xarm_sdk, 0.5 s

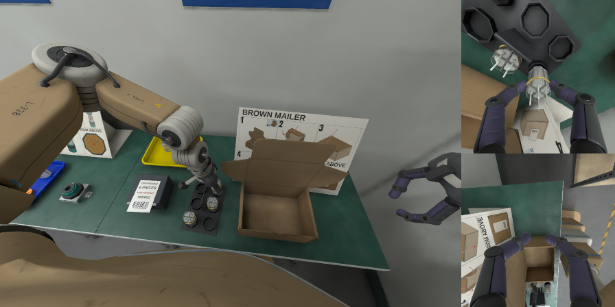R 293 -331 247, 0 0 -100, -100 0 0, 24, tips 0 -21 146, 0 20 147. L 332 123 65, 15 -15 -98, 69 72 0, 31, tips 0 24 145, 0 -23 146. Base. Head 12 52. Camera 93 14 588, 60 13 -79, 21 -98 0
right.set_servo_cartesian([293.0, -331.5, 247.2, -179.8, 0.2, -90.2])
right.set_gripper_position(162)
right.move_thumb(0.0, -20.8, 146.1)
right.move_index(0.0, 19.9, 146.6)
left.set_servo_cartesian([332.4, 122.8, 65.4, -180.0, 12.1, 136.2])
left.set_gripper_position(208)
left.move_thumb(0.0, 24.3, 145.3)
left.move_index(0.0, -23.1, 145.6)
base.move(0.0, 0.0, 0.0)
head.move(12.0, 52.0)

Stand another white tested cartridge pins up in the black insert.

right.set_servo_cartesian([293.1, -331.4, 247.2, -179.8, 0.1, -90.2])
right.set_gripper_position(165)
right.move_thumb(0.0, -21.0, 145.9)
right.move_index(0.0, 20.2, 146.7)
left.set_servo_cartesian([331.3, 122.9, 56.2, -180.2, 12.0, 138.7])
left.set_gripper_position(107)
left.move_thumb(0.0, 8.1, 139.6)
left.move_index(0.0, 0.8, 136.6)
base.move(0.0, -0.2, 0.0)
head.move(11.9, 51.9)
